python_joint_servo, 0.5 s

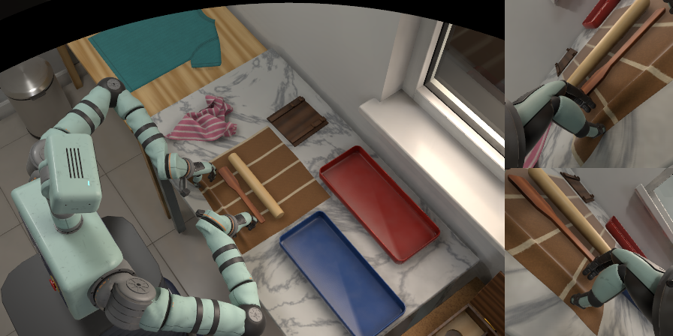R joints 56 46 -63 121 57 -105 114, 461 -107 12, 2 0 -100, 100 0 2, 37, tips 13 7 104, 18 57 106, 3 57 105. L joints 77 51 -88 122 59 -93 128, 459 103 13, 2 0 -100, -100 0 -2, 31, tips 12 -11 105, 18 -54 105, 4 -56 106. Torso joints 223. Base. Camera 102 -799 1694, 26 44 -86, 82 -57 -4
right.servo_j([0.971, 0.805, -1.106, 2.115, 0.991, -1.831, 1.991])
right.gripper.move(0.037)
right.move_thumb(0.013, 0.007, 0.104)
right.move_index(0.018, 0.057, 0.106)
right.move_middle(0.003, 0.057, 0.105)
left.servo_j([1.349, 0.882, -1.535, 2.121, 1.021, -1.619, 2.237])
left.gripper.move(0.031)
left.move_thumb(0.012, -0.011, 0.105)
left.move_index(0.018, -0.054, 0.105)
left.move_middle(0.004, -0.056, 0.106)
torso.move(0.223)
base.move(0.000, 0.000, 0.000)

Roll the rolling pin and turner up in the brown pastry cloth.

right.servo_j([0.973, 0.800, -1.107, 2.086, 0.968, -1.801, 1.967])
right.gripper.move(0.015)
right.move_thumb(0.013, 0.009, 0.104)
right.move_index(0.018, 0.045, 0.106)
right.move_middle(0.003, 0.048, 0.105)
left.servo_j([1.346, 0.876, -1.534, 2.090, 1.003, -1.596, 2.214])
left.gripper.move(0.012)
left.move_thumb(0.013, -0.020, 0.105)
left.move_index(0.018, -0.043, 0.106)
left.move_middle(0.003, -0.044, 0.106)
